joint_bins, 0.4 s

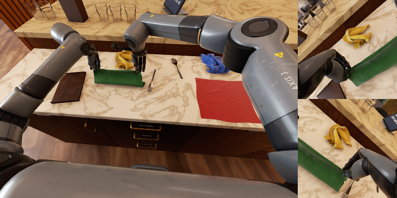R joints 97 20 -92 58 -94 66 -121, 609 106 84, -23 -1 -97, 97 1 -23, 0, tips 17 38 124, 24 52 125, 6 48 125, -13 47 121. L joints 28 55 -19 102 51 -85 29, 602 339 81, -22 0 -98, -98 -1 22, 0, tips 18 -46 120, 25 -59 124, 6 -56 123, -13 -53 121. Torso joints 706. Base. Head 5 56. Camera 121 6 529, 56 5 -83, 8 -100 0

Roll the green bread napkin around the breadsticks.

119 116 130 101 133 126 109 1 128 128 128 128 128 128 128 128 128 128 128 128 139 120 118 107 128 130 122 0 128 128 128 128 128 128 128 128 128 128 128 128 128 128 128 128 128 128
